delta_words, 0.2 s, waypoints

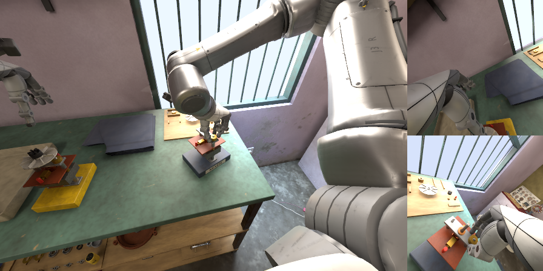R 33 342 395, 2 100 1, 66 -2 75, 23, tips 15 31 134, 26 70 136, 7 70 135, -11 43 66. L -445 221 364, 0 100 0, 46 0 -89, 104, tips 9 10 133, 25 -112 135, 6 -113 135, -11 -113 131. Base. Head -27 41. Camera 496, 0 65 76, 100 0 0

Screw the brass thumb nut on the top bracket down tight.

R right 2 up 1 near 1 ccw 40 close 1t500500500i501499500m500500500r500500504 L away 1 tipaway 0
